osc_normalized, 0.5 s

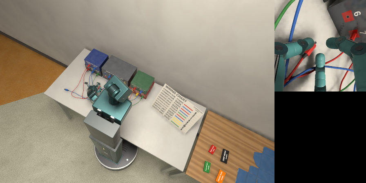R 322 386 840, 83 1 -56, 29 -86 41, 25, tips 0 -21 152, 18 10 152, -18 10 152. Base. Camera -345 -269 2449, 44 16 -88, 47 -88 8

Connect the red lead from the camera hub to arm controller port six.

[-0.019, -0.004, -0.117, -0.003, 0.000, -0.004, 0.66, 0.000, 0.007, 0.000, 0.000, 0.000, 0.000, 0.000, 0.000, 0.000, 0.000, 0.000, 0.000]
